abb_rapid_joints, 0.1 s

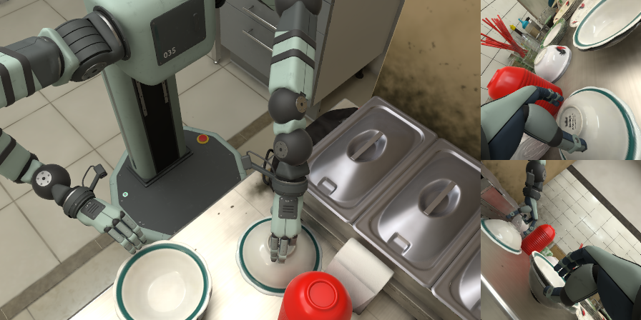R joints 151 60 -53 135 -79 9 -107, 403 -351 86, 66 18 -73, 72 13 68, 28, tips 12 16 104, 17 57 105, 3 57 105, -11 57 102. L joints 112 -11 53 61 29 -16 -47, 588 -142 75, 0 1 -100, -68 74 1, 72, tips 12 3 105, 20 -82 106, 6 -82 106, -8 -34 55. Torso joints 604. Camera 810 -465 884, -41 40 -82, 69 72 1
T_ROB_R: MoveAbsJ [150.9,60.5,-53.2,135.4,-78.7,8.6,-106.5], vmax, fine, tool0;
T_ROB_R: g_MoveTo 28.0;
T_ROB_R: Set_thumb [12.1,16.0,104.1];
T_ROB_R: Set_index [17.4,56.7,105.0];
T_ROB_R: Set_middle [3.1,56.5,105.1];
T_ROB_R: Set_ring [-10.7,56.8,102.5];
T_ROB_L: MoveAbsJ [111.9,-11.1,52.9,61.4,28.9,-15.5,-47.3], vmax, fine, tool0;
T_ROB_L: g_MoveTo 72.0;
T_ROB_L: Set_thumb [12.5,3.0,104.6];
T_ROB_L: Set_index [19.8,-81.5,105.7];
T_ROB_L: Set_middle [5.7,-81.7,105.8];
T_ROB_L: Set_ring [-8.4,-34.0,55.5];
Set_torso [604.2];

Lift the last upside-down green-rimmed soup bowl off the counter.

T_ROB_R: MoveAbsJ [155.7,56.1,-58.2,138.9,-78.4,8.7,-104.4], vmax, fine, tool0;
T_ROB_R: g_MoveTo 22.5;
T_ROB_R: Set_thumb [13.1,22.0,104.1];
T_ROB_R: Set_index [17.3,56.7,105.0];
T_ROB_R: Set_middle [3.0,56.7,105.2];
T_ROB_R: Set_ring [-10.7,56.9,102.4];
T_ROB_L: MoveAbsJ [112.1,-11.1,53.0,61.3,29.0,-15.8,-47.2], vmax, fine, tool0;
T_ROB_L: g_MoveTo 72.4;
T_ROB_L: Set_thumb [12.5,3.0,104.7];
T_ROB_L: Set_index [19.8,-81.4,105.7];
T_ROB_L: Set_middle [5.7,-81.5,105.8];
T_ROB_L: Set_ring [-8.5,-33.9,54.8];
Set_torso [602.1];
